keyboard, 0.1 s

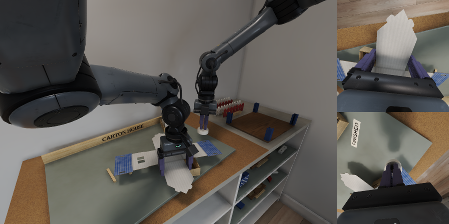R 161 346 634, 0 100 0, 97 0 -25, 8. L 23 388 413, 0 100 0, -96 0 -27, 87. Camera 476, 0 40 92, 100 0 0

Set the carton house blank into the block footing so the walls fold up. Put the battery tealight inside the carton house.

R> a8 s9 q5 L> d16 f4 e2 x2
